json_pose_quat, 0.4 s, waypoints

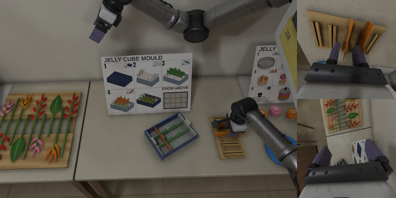R 672 -174 459, 57 24 -78, 17 -97 -17, 94. L 96 -50 72, 0 0 -100, 19 -98 0, 37. Base. Camera 383 464 960, 10 -58 -81, -99 -14 -2
{"right": {"position": [0.672, -0.174, 0.459], "rotation": [0.108, -0.943, -0.057, -0.310], "gripper": 0.094}, "left": {"position": [0.096, -0.050, 0.072], "rotation": [0.001, -0.995, -0.097, -0.002], "gripper": 0.037}, "base": [0.000, 0.000, 0.000]}

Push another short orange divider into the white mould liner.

{"left": {"position": [0.096, -0.050, 0.065], "rotation": [0.000, -0.996, -0.093, -0.002], "gripper": 0.000}, "base": [0.001, 0.000, 0.000]}
